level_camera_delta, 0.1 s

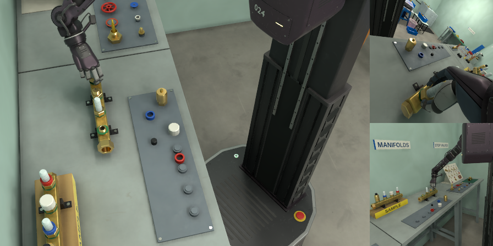R -276 1037 949, -1 100 0, 57 0 -82, 29, tips 13 18 104, 20 60 105, 5 60 106, -8 34 55, -18 33 50. Base. Camera 1123, 0 80 60, 100 0 0

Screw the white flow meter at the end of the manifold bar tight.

R500501501500502500483t500503500i500494500m500496500r500500500l500500501 B500500500
